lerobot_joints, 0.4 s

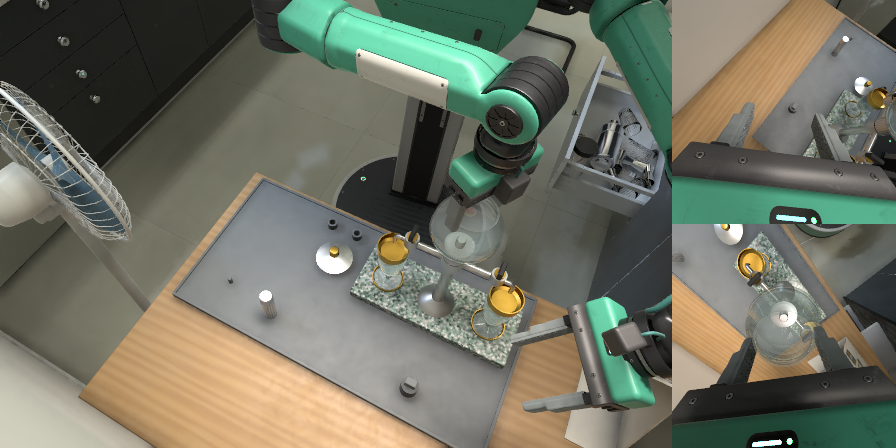R joints 99 -7 -82 63 -85 100 -161, 600 160 353, -1 -1 -100, -79 61 0, 71. L joints 73 36 -46 61 -87 85 -50, 791 277 323, 24 -63 -74, -93 -36 1, 70. Torso joints 719. Base. Camera 1035 119 925, -50 -20 -84, -36 93 0
{"right_j1.pos": 98.6, "right_j2.pos": -7.3, "right_j3.pos": -82.4, "right_j4.pos": 62.9, "right_j5.pos": -85.0, "right_j6.pos": 100.0, "right_j7.pos": -161.1, "right_grip.pos": 64, "left_j1.pos": 73.3, "left_j2.pos": 35.7, "left_j3.pos": -45.8, "left_j4.pos": 60.9, "left_j5.pos": -86.9, "left_j6.pos": 85.0, "left_j7.pos": -49.9, "left_grip.pos": 64, "t1.pos": 719.0, "forward.pos": 0.0, "left.pos": 0.0, "turn_left.pos": 0.0}

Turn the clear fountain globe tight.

{"right_j1.pos": 99.0, "right_j2.pos": -7.0, "right_j3.pos": -83.1, "right_j4.pos": 62.9, "right_j5.pos": -84.0, "right_j6.pos": 99.3, "right_j7.pos": -123.0, "right_grip.pos": 56, "left_j1.pos": 73.3, "left_j2.pos": 35.7, "left_j3.pos": -45.9, "left_j4.pos": 60.8, "left_j5.pos": -86.9, "left_j6.pos": 85.0, "left_j7.pos": -49.9, "left_grip.pos": 64, "t1.pos": 719.0, "forward.pos": 0.0, "left.pos": 0.0, "turn_left.pos": 0.0}
